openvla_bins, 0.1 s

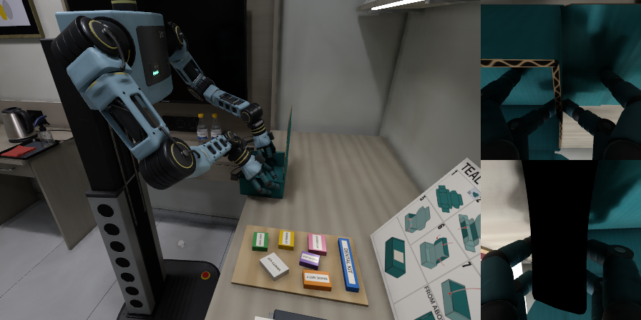R 113 89 892, 72 65 24, 18 -50 84, 12, tips 19 -19 128, 19 9 125, -19 5 127, -19 -15 128. L 129 5 1100, 38 86 35, 23 -45 86, 88, tips 19 51 130, 19 -53 131, -19 -7 126, -19 7 126. Base. Camera 1389, -2 -89 -46

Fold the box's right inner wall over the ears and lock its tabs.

127 128 127 132 124 124 1 128 128 128 128 128 128 128 129 129 128 128 128 128 128 128 128 128 128 200 128 128 128 128 128 128 128 128 128 128 128 128 128 128 128
